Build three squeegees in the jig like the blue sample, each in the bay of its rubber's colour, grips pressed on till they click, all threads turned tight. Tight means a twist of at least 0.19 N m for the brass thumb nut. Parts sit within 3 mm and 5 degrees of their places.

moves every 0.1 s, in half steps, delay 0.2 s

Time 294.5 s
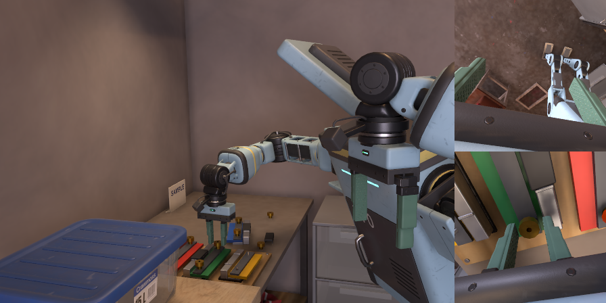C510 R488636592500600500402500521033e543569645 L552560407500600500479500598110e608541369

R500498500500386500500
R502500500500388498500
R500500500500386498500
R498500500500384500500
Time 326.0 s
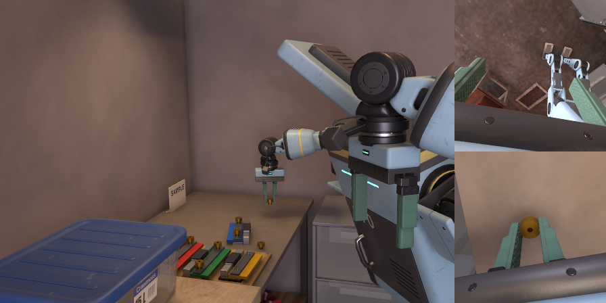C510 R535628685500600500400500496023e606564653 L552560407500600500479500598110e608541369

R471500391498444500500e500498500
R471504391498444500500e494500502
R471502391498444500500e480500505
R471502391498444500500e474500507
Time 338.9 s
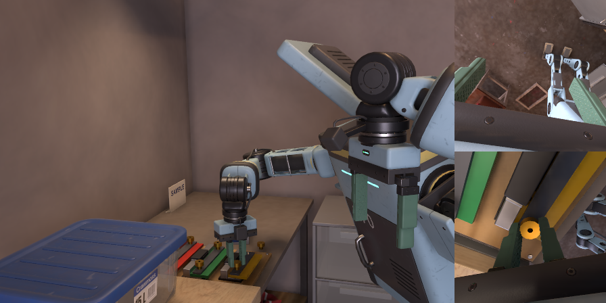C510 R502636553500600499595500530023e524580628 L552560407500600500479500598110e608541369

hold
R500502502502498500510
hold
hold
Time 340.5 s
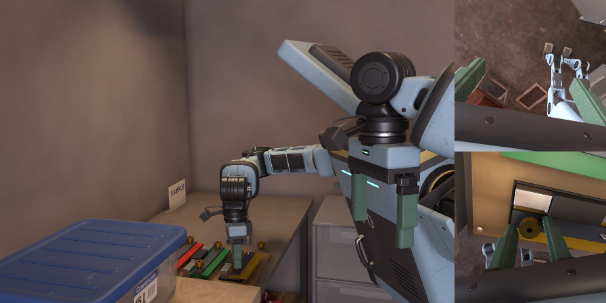C510 R502636553500600501469499595033e523578628 L552560407500600500479500598110e608541369

R500500500500386500500e498490500
R500500500500386500500
R498500500498384500500
R500500500500386498500
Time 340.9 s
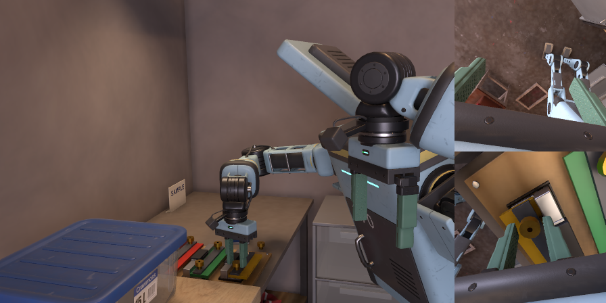C510 R502636553499600501408499539033e522577628 L552560407500600500479500598110e608541369

R500500500500386498500e498492500
R500500500500386500500
R498500500500386500500
R500500500500386498500
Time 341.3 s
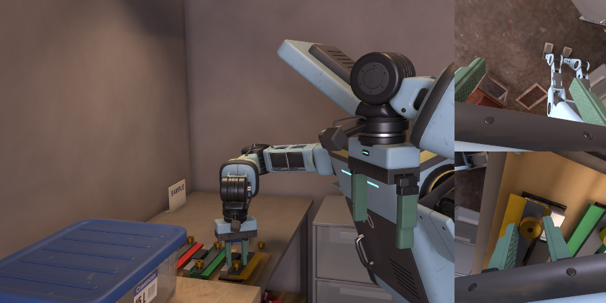C510 R502636553499600501409500458033e522576628 L552560407500600500479500598110e608541369

R500500500500386498500e498490500
R500500500498386500500
R500500500498384500500
R500500500500384500500
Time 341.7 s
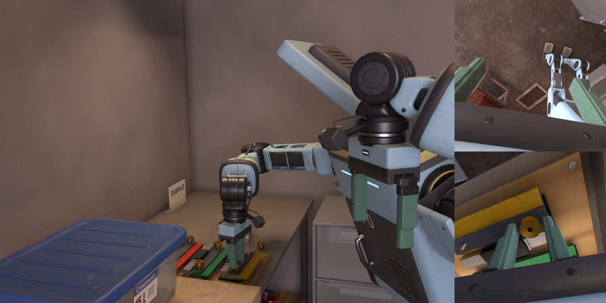C510 R502636553499600500471500404033e522574628 L552560407500600500479500598110e608541369

R500500498500388500500e496490496
R500500498500386500500
R500498500500386500500
R500500502500394498500
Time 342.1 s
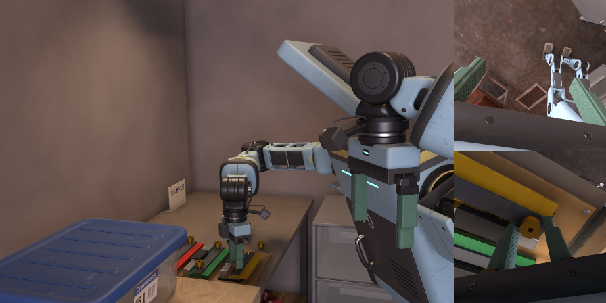C510 R502636553499600500553500415033e522573628 L552560407500600500479500598110e608541369

R500500500500432500500
R500502500500474500484
hold
hold
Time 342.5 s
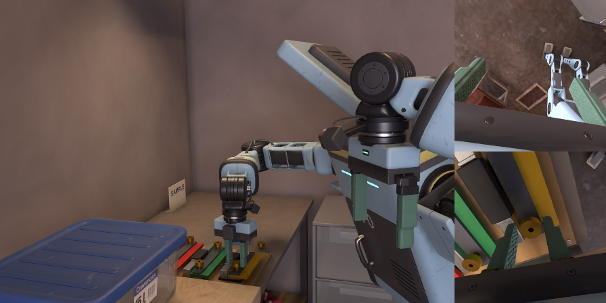C510 R502636553500600500588500453026e522573628 L552560407500600500479500598110e608541369

hold
R500500500502508500500
R500502500502548500500
R500502500500590500500e500500500
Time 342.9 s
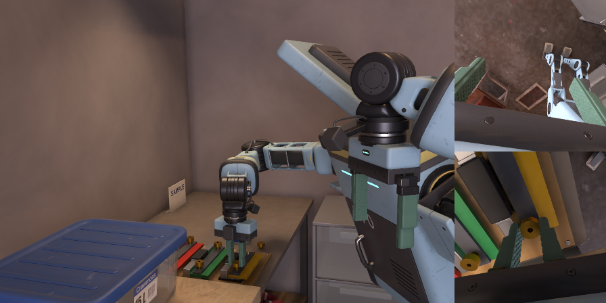C510 R502636553500600500587500451023e522573628 L552560407500600500479500598110e608541369

R500502500500610502500
R500502502500614502500
R498502502500614500500
R498502502500614500500e500502498
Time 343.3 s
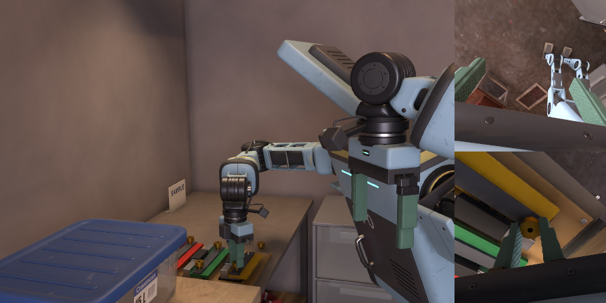C510 R502636553499600500531500405023e522574628 L552560407500600500479500598110e608541369

R500502500502614502500
R500502500502614500500
R500502500500614500500
R500502502500614500500
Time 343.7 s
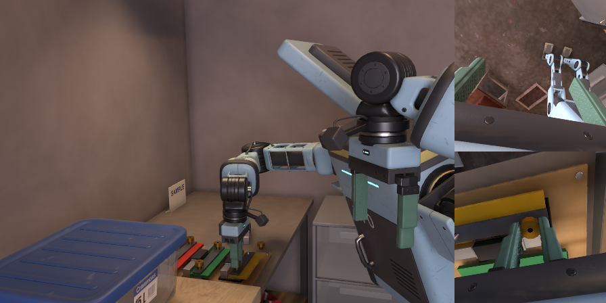C510 R502636553500600500450500414023e522575628 L552560407500600500479500598110e608541369

R500502502502614500500e500502500
R500502502502616502500
R500502500502614502500
R500502500500614500500
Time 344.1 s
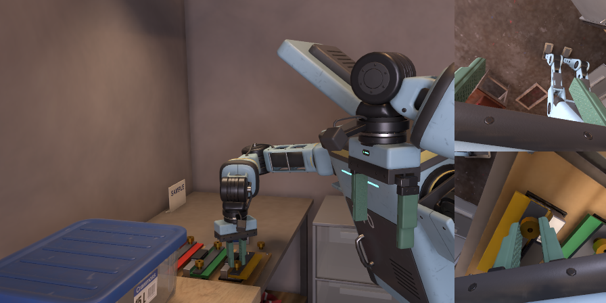C510 R502636553500600501402500481023e523576628 L552560407500600500479500598110e608541369

R500502502500614500500e500502500
R500502502500614502500
R500502502502614502500
R500502502502614500500
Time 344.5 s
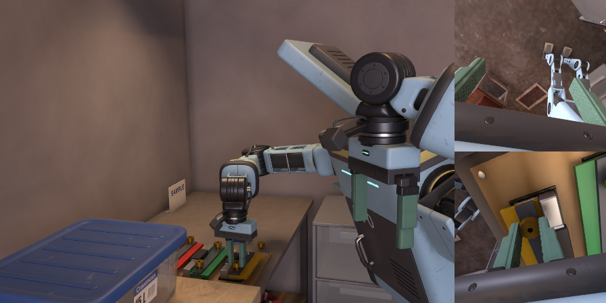C510 R502636553500600500420500560023e523577628 L552560407500600500479500598110e608541369

R500502502502616500500
R500502502502614502500e500502500
R500502502502614502500
R500502502502616500500
